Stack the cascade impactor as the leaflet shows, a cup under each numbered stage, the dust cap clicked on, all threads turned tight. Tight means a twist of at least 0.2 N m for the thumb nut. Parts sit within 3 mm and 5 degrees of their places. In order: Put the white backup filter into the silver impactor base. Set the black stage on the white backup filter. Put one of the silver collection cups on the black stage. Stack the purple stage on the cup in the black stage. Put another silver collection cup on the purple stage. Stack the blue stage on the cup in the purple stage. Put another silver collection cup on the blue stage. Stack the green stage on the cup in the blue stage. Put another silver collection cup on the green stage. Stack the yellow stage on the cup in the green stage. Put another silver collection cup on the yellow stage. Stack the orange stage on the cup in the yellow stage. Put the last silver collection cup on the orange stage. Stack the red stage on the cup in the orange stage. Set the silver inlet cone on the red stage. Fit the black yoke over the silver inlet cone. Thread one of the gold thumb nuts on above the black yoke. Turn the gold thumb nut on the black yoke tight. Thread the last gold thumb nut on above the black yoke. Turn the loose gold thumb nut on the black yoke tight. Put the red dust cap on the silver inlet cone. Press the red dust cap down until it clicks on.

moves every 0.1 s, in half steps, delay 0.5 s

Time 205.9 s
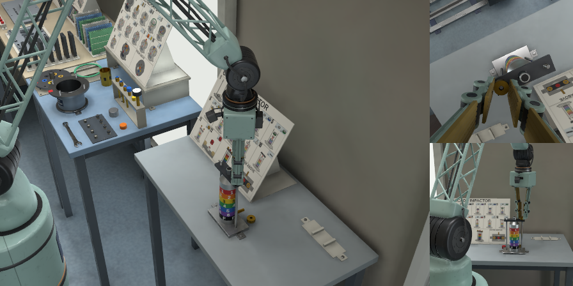C538 R516738532500600500505500600026e432571522

R500500500
R500500500
R500490500
R500482500500500500466
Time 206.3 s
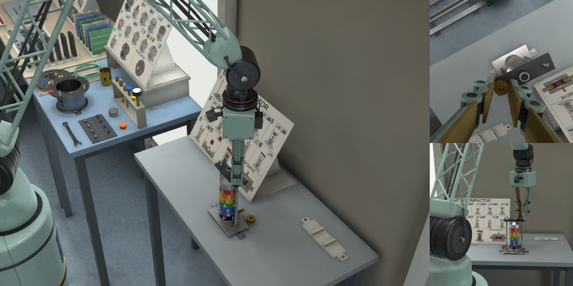C538 R516738532500600500507500600027e432571522

R500486500
R500496500
hold
hold
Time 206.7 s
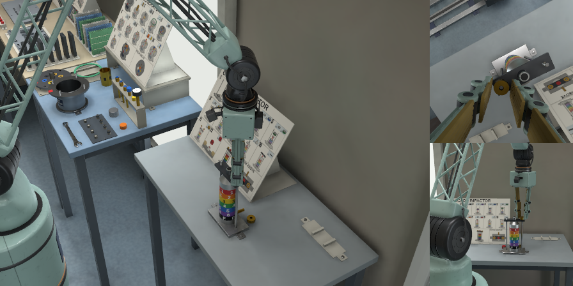C538 R516738532500600500507500600034e431571522

R500506500
R500514500
R500518500
R500516500
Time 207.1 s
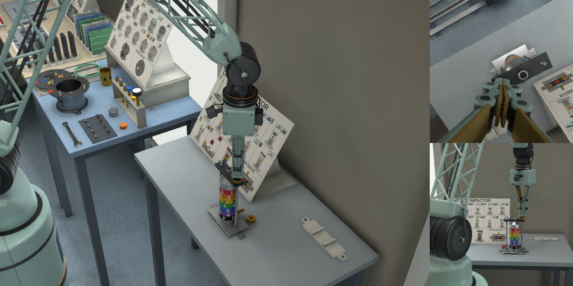C538 R516736532500600500507500600000e430570522

R500522500
R500528500
R500534500
R500540500500502500500
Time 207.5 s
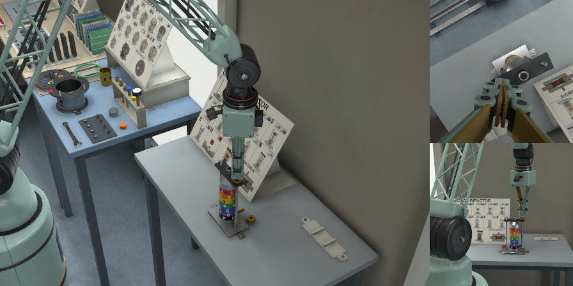C538 R516737532500600500507500600000e431571522

R500540500500510500500
R500540500500522500500
R500540500500536500500
R500542500500546500500
R501540502500554500500
R500542500500556500500
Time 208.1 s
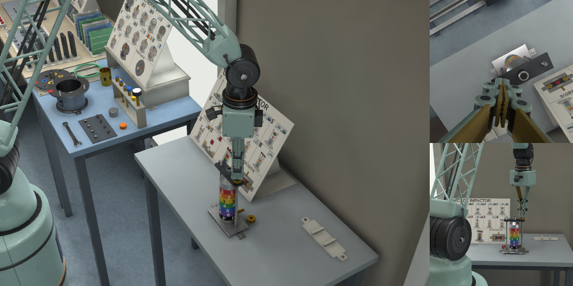C538 R516737532500600500509500600000e431571522

R501540502500554500500
R499540503500550500500
R501540502500544500500
R501540502500536500500
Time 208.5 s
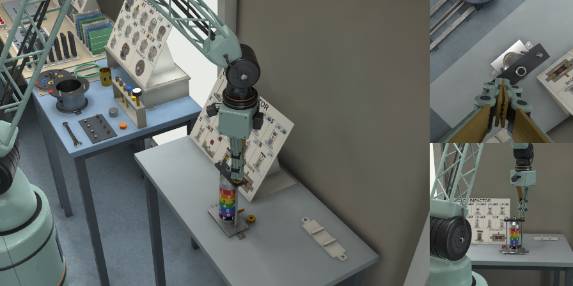C538 R516737532500600500538500593000e431571522

R501540502500522500500
hold
hold
R501526502
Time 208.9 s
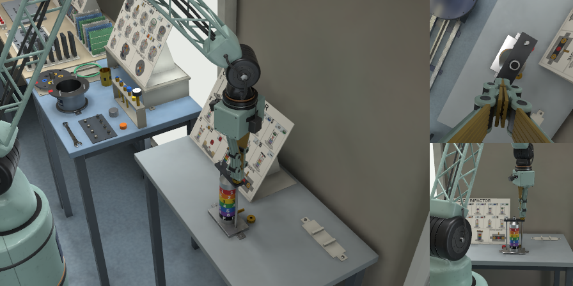C538 R516737532500600500564500577000e431571522

R501510502
R504490499501500502500
R511470495501496502500
R528466481503488501500
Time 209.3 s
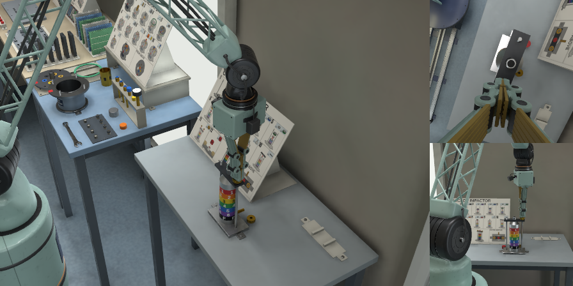C538 R516737532500600500573500569000e431571522

R542480472505480503535
R556510472506472506500
R559532480504468507500
R550550493504466507500
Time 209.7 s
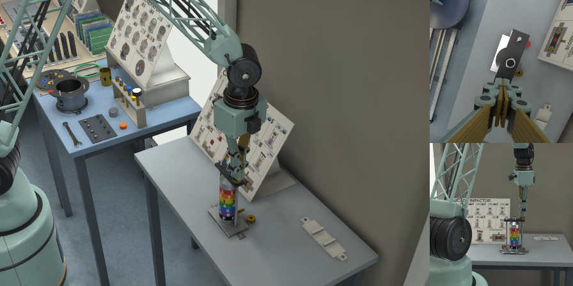C538 R517734531499600500572500570000e430571522

R537560505504464507500
R520562517504464505500
R506562527504464505500
R498558534502464506500
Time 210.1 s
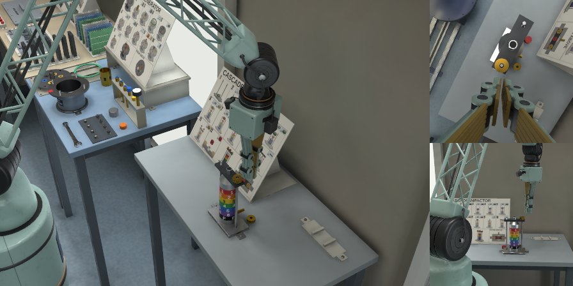C538 R525733526496600503560500580011e435573519

R497556539502464506500
R496556541502464508500
R497558539502464508500
R501566535502464508500
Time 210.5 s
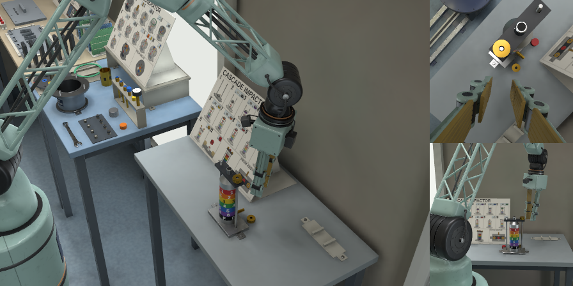C538 R532745528488599504538500593035e451583519

R500570527500466508500
R502574518500468506500
R500574513500472506500
R500560506501480504500
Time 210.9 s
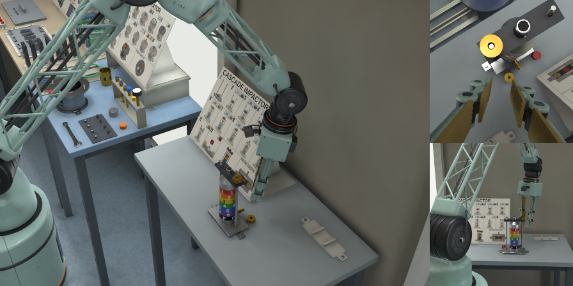C538 R531757536482598502511500599035e460592524

R501544504500488500500
R500522500
hold
hold
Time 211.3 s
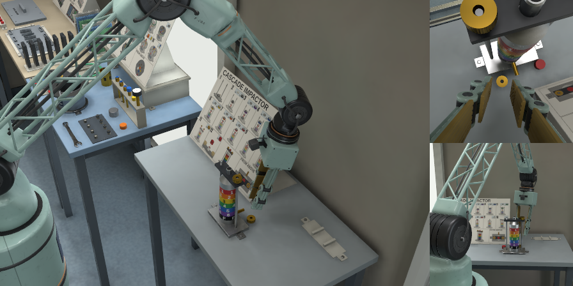C538 R531772541476597496487500599035e471603531

R500498500500500500500
hold
hold
R500512500
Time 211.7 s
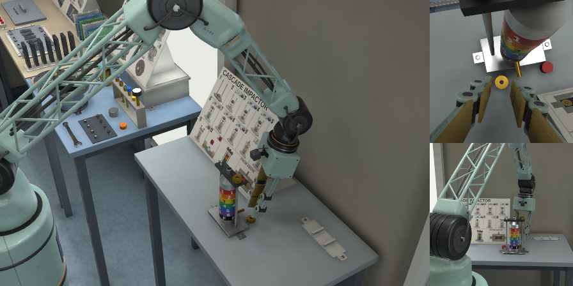C538 R531780542474597494479500598035e476609534

R501526502
R501536502
R498534501
R500526500
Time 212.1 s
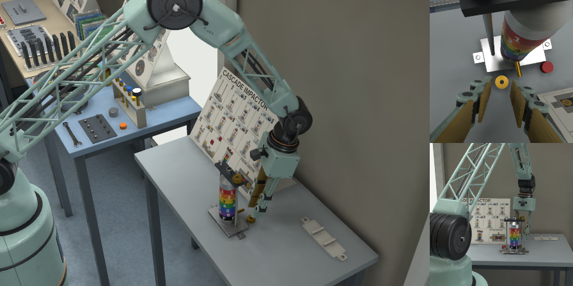C538 R531780542475597494479500598035e476609534

R500520500
hold
hold
hold
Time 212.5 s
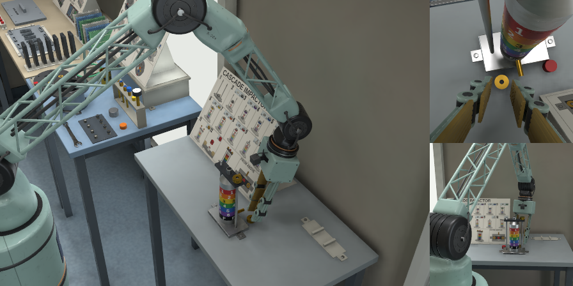C538 R531785542474596494479500598035e479612534

R500500500500500500486
hold
hold
hold
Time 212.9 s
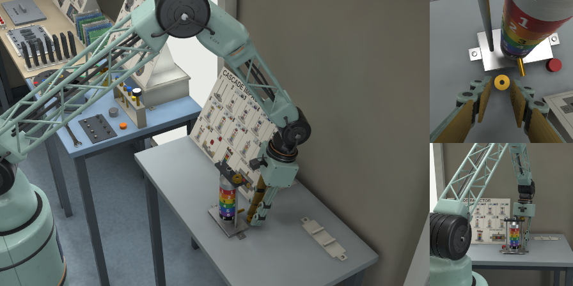C538 R531788542474597494479500598035e480615535

hold
hold
R500500500500500500494
hold
hold
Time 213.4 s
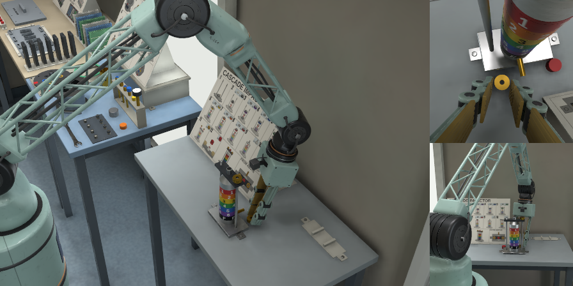C538 R531788542474597494479500598026e480615535

R500484500500496500500
R500466500500492500500
R501454502500482500500
R501456504500472500500
R500456506500464500500
R500454508498462501500
R501458510498460501500
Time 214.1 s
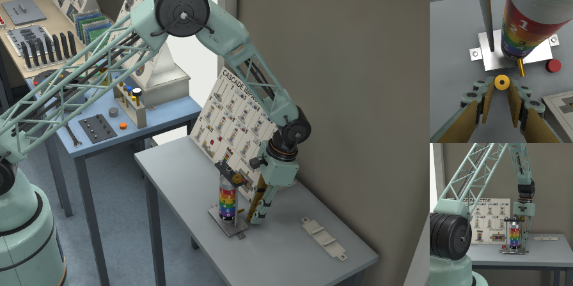C538 R531786542475597494477500597026e480614535

R501460510499460503500
R500464508499460503500
R501464510500460500500
R500466513500460500500
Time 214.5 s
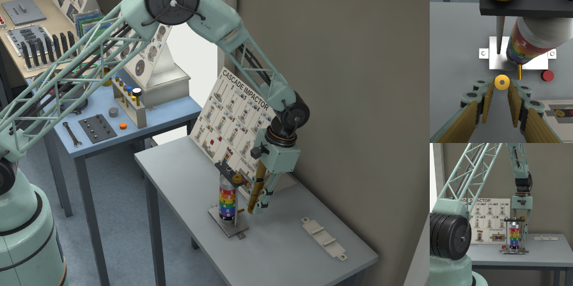C538 R531777543477597489457500590026e474608536

R499466511500462500500
R499468511498462501500
R499468511498462501500
R500470513500460500500
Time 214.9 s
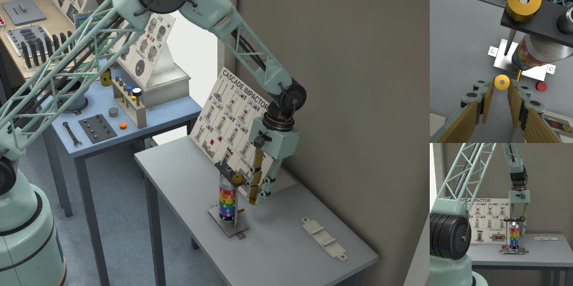C538 R532768545482597482430500571026e467601541

R500470513500460500500
R498468513500460500500
R497470511500460500500
R497472509500462500500
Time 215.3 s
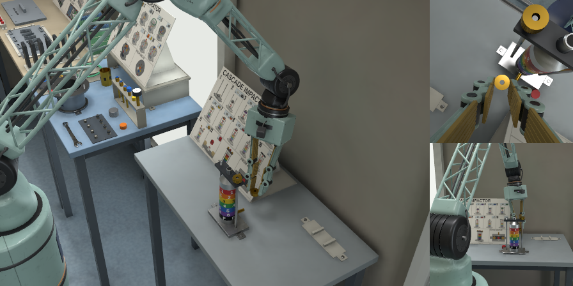C538 R532761548488597477413500549026e461596544

R495470510501462502500
R495472512500462500500
R495470510500460500500
R492472509500460500500
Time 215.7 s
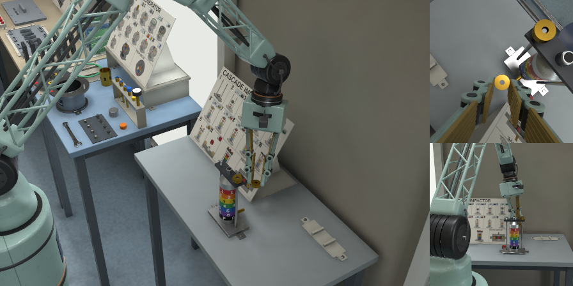C538 R531754550495597475402500520026e455591546

R487472506500462500500
R487472506500462500500
R485474505501460502500
R482474503501460502500
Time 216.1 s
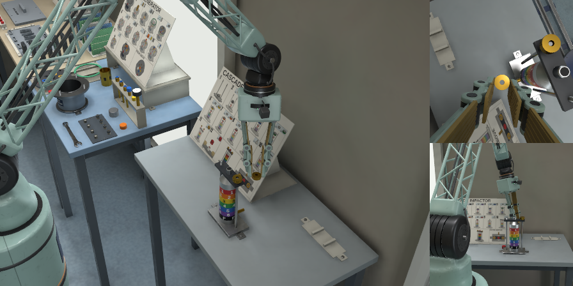C538 R530748553503597474400500491026e448585546

R479476500501462502500
R475476501500462500500
R478480503500460500500
R478480509501460502500
